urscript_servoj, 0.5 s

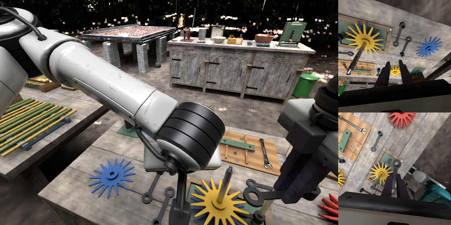R joints 131 32 -113 110 -57 80 134, 386 -118 242, 0 0 -100, -91 -42 0, 13. L joints 115 23 -103 128 -98 92 -54, 406 106 186, 46 19 -87, -39 92 0, 30. Torso joints 322. Base. Camera 153 31 530, 78 30 -55, 35 -94 0
servoj([2.2912, 0.5518, -1.9723, 1.9188, -0.9954, 1.4038, 2.3331]) # right
rq_move(230) # right
servoj([2.0033, 0.4080, -1.7925, 2.2320, -1.7093, 1.5976, -0.9507]) # left
rq_move(195) # left
set_torso([0.322])
set_base([0.000, 0.000, 0.0000])

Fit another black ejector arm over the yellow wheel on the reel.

servoj([2.2797, 0.3841, -2.0205, 1.6931, -0.9373, 1.3872, 2.6719]) # right
rq_move(241) # right
servoj([1.9328, 0.7016, -1.9980, 2.3303, -1.9758, 1.4780, -1.0831]) # left
set_base([0.000, 0.000, 0.0001])
